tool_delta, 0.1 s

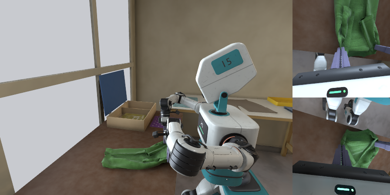R 131 570 948, 1 96 -29, -16 -29 -94, 3. L 131 570 762, 0 96 29, -17 -29 94, 3. Base. Camera 631, 0 27 96, 100 0 0

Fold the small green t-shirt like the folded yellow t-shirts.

R510494519506499487497 L489494520505501514497
